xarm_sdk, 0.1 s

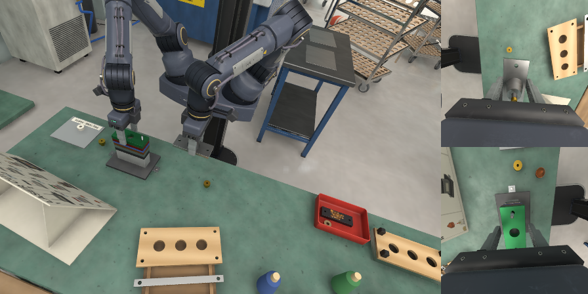R 523 -139 941, 0 0 -100, -100 -1 0, 60. L 545 107 1032, 0 0 -100, 100 0 0, 50. Base. Camera 1032 253 1576, -68 -10 -73, -31 94 16
right.set_servo_cartesian([522.9, -139.1, 941.3, 179.7, 0.1, -89.5])
right.set_gripper_position(461)
left.set_servo_cartesian([545.2, 107.3, 1031.6, -179.8, -0.3, 90.0])
left.set_gripper_position(384)
base.move(0.0, 0.0, 0.0)

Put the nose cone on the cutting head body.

right.set_servo_cartesian([523.2, -139.9, 971.6, 179.8, 0.1, -89.5])
left.set_servo_cartesian([544.9, 107.3, 1033.5, -179.9, -0.2, 90.0])
left.set_gripper_position(307)
